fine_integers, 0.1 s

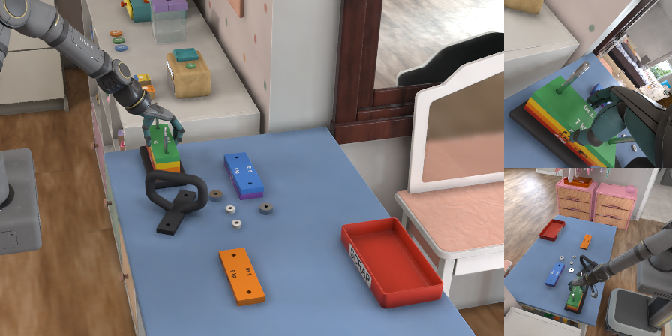R 480 272 80, -1 0 -100, 100 -1 -1, 49, tips 13 9 105, 21 71 105, 6 71 105. Base. Camera 202 -1485 1081, 24 82 -52, 96 -27 2
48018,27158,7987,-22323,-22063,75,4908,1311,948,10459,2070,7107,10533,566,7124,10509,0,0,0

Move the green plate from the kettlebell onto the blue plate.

47991,27160,9023,-22328,-22086,59,3411,1805,5864,8332,1817,4360,9933,460,4519,9708,3,13,0
